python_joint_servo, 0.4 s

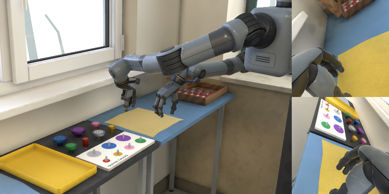R joints 44 7 -72 91 35 -57 15, 418 230 58, 0 -1 -100, 31 95 -1, 43, tips 16 17 124, 26 77 125, 6 77 125, -13 40 67. L joints 38 59 -47 82 98 -53 -52, 604 276 52, 1 1 -100, -42 91 0, 48, tips 17 -15 124, 26 -78 125, 6 -79 125, -13 -40 66. Torso joints 658. Base. Camera -543 1459 618, 63 -71 -30, -74 -67 3
right.servo_j([0.772, 0.125, -1.256, 1.581, 0.603, -1.001, 0.256])
right.gripper.move(0.043)
right.move_thumb(0.016, 0.017, 0.124)
right.move_index(0.026, 0.077, 0.125)
right.move_middle(0.006, 0.077, 0.125)
right.move_ring(-0.013, 0.040, 0.067)
left.servo_j([0.667, 1.030, -0.827, 1.430, 1.711, -0.926, -0.908])
left.gripper.move(0.048)
left.move_thumb(0.017, -0.015, 0.124)
left.move_index(0.026, -0.078, 0.125)
left.move_middle(0.006, -0.079, 0.125)
left.move_ring(-0.013, -0.040, 0.066)
torso.move(0.658)
base.move(0.000, 0.000, 0.000)

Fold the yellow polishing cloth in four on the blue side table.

right.servo_j([0.829, 0.074, -1.266, 1.489, 0.729, -0.936, 0.103])
right.gripper.move(0.048)
right.move_thumb(0.017, 0.014, 0.124)
right.move_index(0.026, 0.079, 0.125)
right.move_middle(0.006, 0.079, 0.125)
left.move_index(0.027, -0.079, 0.125)
left.move_middle(0.006, -0.078, 0.125)
left.move_ring(-0.013, -0.040, 0.067)
